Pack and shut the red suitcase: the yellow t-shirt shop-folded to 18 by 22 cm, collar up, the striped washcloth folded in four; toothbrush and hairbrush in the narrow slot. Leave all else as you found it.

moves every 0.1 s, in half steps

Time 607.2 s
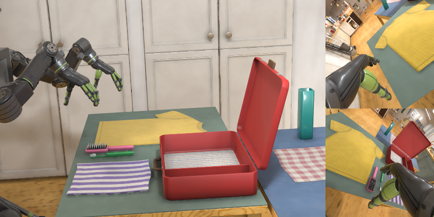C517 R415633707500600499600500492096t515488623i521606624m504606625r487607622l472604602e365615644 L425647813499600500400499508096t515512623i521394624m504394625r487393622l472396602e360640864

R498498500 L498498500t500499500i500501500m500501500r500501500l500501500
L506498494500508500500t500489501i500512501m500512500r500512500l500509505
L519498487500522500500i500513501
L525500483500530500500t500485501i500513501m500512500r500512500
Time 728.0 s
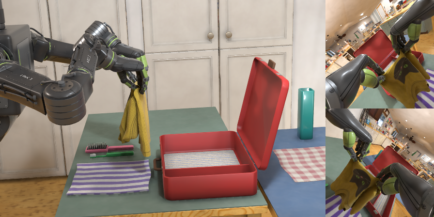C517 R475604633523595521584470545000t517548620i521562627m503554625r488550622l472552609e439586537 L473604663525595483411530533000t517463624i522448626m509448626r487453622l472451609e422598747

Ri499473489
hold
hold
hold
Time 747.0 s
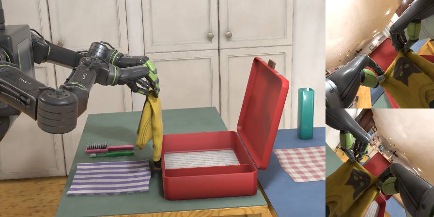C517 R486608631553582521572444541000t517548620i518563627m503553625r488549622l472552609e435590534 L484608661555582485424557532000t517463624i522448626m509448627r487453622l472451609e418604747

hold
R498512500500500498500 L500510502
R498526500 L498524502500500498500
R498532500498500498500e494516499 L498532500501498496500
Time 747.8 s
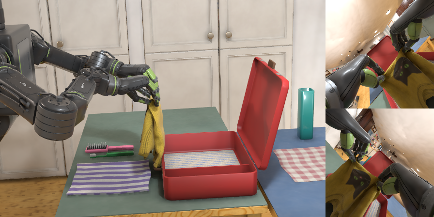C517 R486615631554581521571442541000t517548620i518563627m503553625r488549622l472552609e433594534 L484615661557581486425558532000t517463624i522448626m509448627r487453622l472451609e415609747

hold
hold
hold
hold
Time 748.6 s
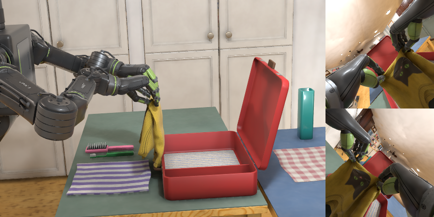C517 R486615631554581521571442541000t517548620i518563627m503553625r488549622l472552609e433594534 L484615661556581486425558532000t517463624i522448626m509448627r487453622l472451609e415609746

hold
hold
hold
hold
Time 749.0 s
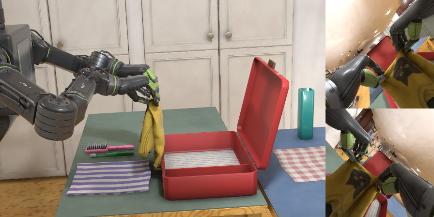C517 R486615631554581521571442541000t517548620i518563627m503553625r488549622l472552609e433594534 L484615661556581486425558532000t517463624i522448626m509448627r487453622l472451609e415609746

hold
hold
hold
hold
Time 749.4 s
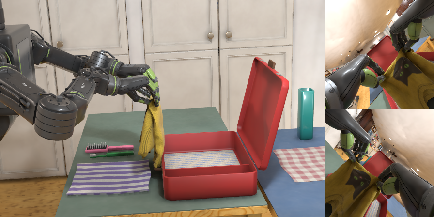C517 R486615631554581521571442541000t517548620i518563627m503553625r488549622l472552609e433594534 L484615661556581486425558532000t517463624i522448626m509448627r487453622l472451609e415609747

hold
R506508499 L506508501
R514518501500500498500 L512516502498500498500
R516520501 L514520503
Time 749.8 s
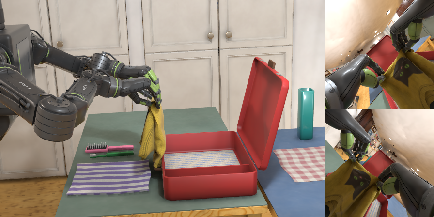C517 R487617631554581521571442541000t517548620i518563627m503553625r488549622l472552609e433596534 L485617661557581486425558532000t517463624i522448626m509448627r487453622l472451609e414610746

R514520501 L516522503e498504500
R514520501500500498500 L514522501
R514520501 L514520501500500498500
R516520499 L514520501
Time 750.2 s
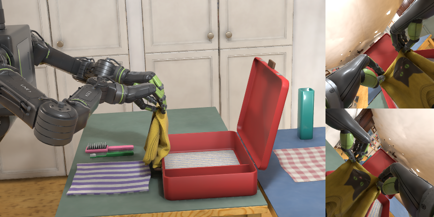C517 R491622631555581521570441541000t517548620i518563627m503553625r488549622l472552609e433598535 L489622661558580485426559532000t517463624i522448626m509448627r487453622l472451609e414611746

R516520499 L516520501500500498500
R518518500 L518518502
R520516502 L520516502500500500500
R520514502 L522514502
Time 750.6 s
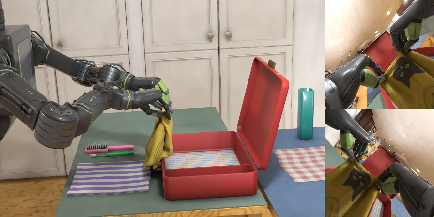C517 R495627631555581521570441541000t517548620i518563627m503553625r488549622l472552609e433600536 L494627661558580485426559532000t517463624i522448626m509448627r487453622l472451609e414613745

R522514500 L522514502
R522514500e507500507 L522514502500500500500
R520514500 L520514500
R520514500 L520514502
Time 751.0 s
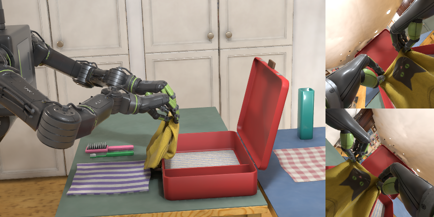C517 R501631632555581521570441541000t517548620i518563627m503553625r488549622l472552609e434601537 L499631661558580485426559532000t517463624i522448626m509448627r487453622l472451609e415614743

R522514500 L522514502500500500500
R522514500500500502500 L522514502500500502500
R522514500 L522514502
R522514500 L522514502
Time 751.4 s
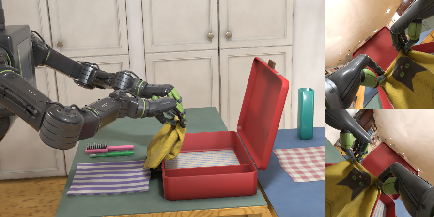C517 R506634632554581521570442541000t517548620i518563627m503553625r488549622l472552609e435602539 L504634662557581485425558532000t517463624i522448626m509448627r487453622l472451609e416615741

R520514502 L522514502e510496492
R520514500 L520514502500500500500
R518514500502500502500 L518514502500500502500
R516516499 L516516501
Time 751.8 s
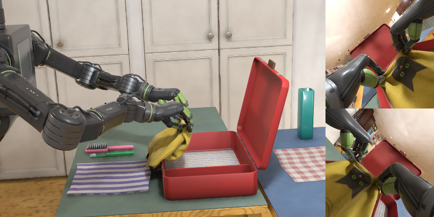C517 R511638632554582521571443541000t517548620i518563627m503553625r488549622l472552609e436604542 L509638662556582485425557532000t517463624i522448626m509448627r487453622l472451609e418614739

R516514501500500502500 L516514501500500502500
R516514501 L516516503
R518514500500502502500 L518514504500500502500
R518516500 L518516502
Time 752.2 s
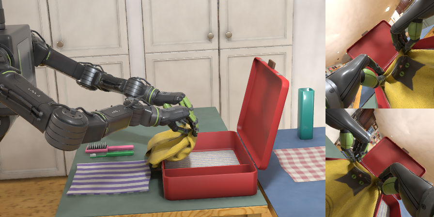C517 R514642632553582521572444542000t517548620i518563627m503553625r488549622l472552609e437605544 L513642662555582485424557532000t517463624i522448626m509448627r487453622l472451609e419615737

R516516501500500502500 L518514502500500502500
R516516501e510498512 L516514501
R516514501500500502500 L516514501502500502500
R518514500 L516516501
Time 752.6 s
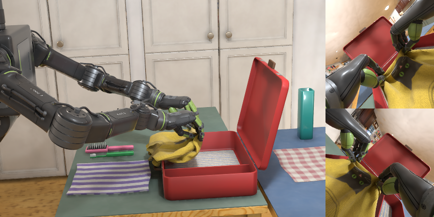C517 R518646633551583521572445542000t517548620i518563627m503553625r488549622l472552609e439605547 L517646663553583485423555532000t517463624i522448626m509448627r487453622l472451609e421615735

R516514499502500502500 L516514503500500502500
R508508500 L508508502
R500500500500500500500
hold
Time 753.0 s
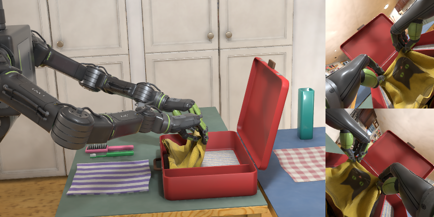C517 R521649633550584521573446541000t517548620i518563627m503553625r488549622l472552609e439606548 L520649663552584485422554532000t517463624i522448626m509448627r487453622l472451609e422615733

hold
hold
hold
hold
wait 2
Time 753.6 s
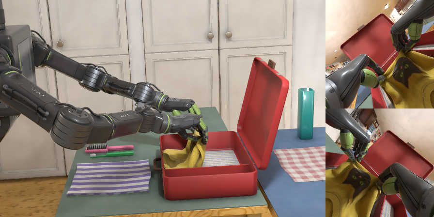C517 R521648633550584521573446542000t517548620i518563627m503553625r488549622l472552609e439606548 L520648663552584485422554532000t517463624i522448626m509448627r487453622l472451609e422615733

R506502499 L506504501
R514508501500500502500 L514508501
R518512502 L518510502500500502500
R518510502 L518510502
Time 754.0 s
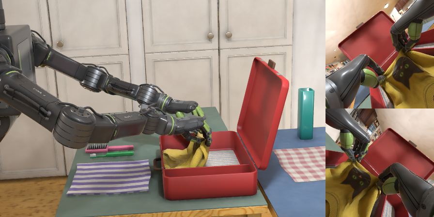C517 R525651633549585521574447542000t517548620i518563627m503553625r488549622l472552609e440606550 L523651663551584485422553532000t517463624i522448626m509448627r487453622l472451609e424615731

R516510499500500502500 L516510501
R515510499 L514510501502500502500
R516510501 L516510501
R516510501500500502500 L516510501
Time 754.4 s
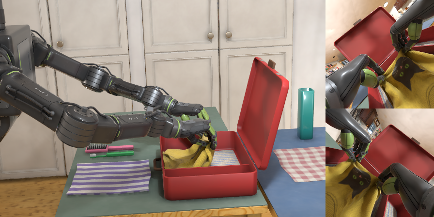C517 R529654633548585521574448542000t517548620i518563627m503553625r488549622l472552609e441606554 L527654663550585485421552532000t517463624i522448626m509448627r487453622l472451609e426615728

R516510499 L516510503500500502500
R516508501 L516508503
R514510501502500502500 L514510501500500502500
R513510498 L512512500500502502500
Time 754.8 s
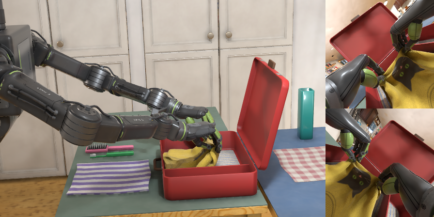C517 R532657633546586521575449542000t517548620i518563627m503553625r488549622l472552609e443607557 L531657663549586485420551532000t517463624i522448626m509448627r487453622l472451609e428614726

R512510500499500504500 L514512501499502504500
R512512500 L514510503
R514512501500500502500 L512510502500500502500
R512512500499500504500 L512512502501500504500
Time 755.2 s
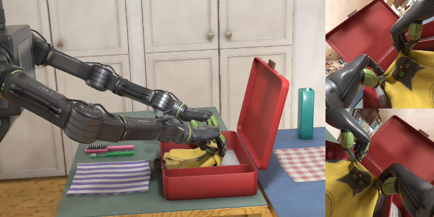C517 R535660634544587521576451543000t517548620i518563627m503553625r488549622l472552609e444606561 L534660664546587484419549532000t517463624i522448626m509448627r487453622l472451609e431613723

R512510500 L512512500
R512512500500500502500 L512510500500500502500
R512514500501500504500 L510514500499500504500
R512514500501500504500 L512516500499500504500
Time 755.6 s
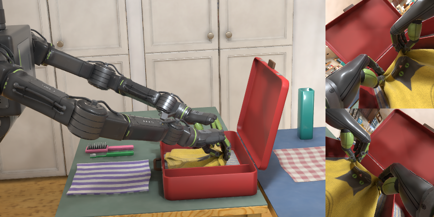C517 R539663634541589521578453543000t517548620i518563627m503553625r488549622l472552609e446606565 L537663664544588484418547533000t517463624i522448626m509448627r487453622l472451609e434611719

R512518500499500504500 L512518502501500504500
R510516500499500504500 L510516502501500504500
R504506501 L506506501
R500500500
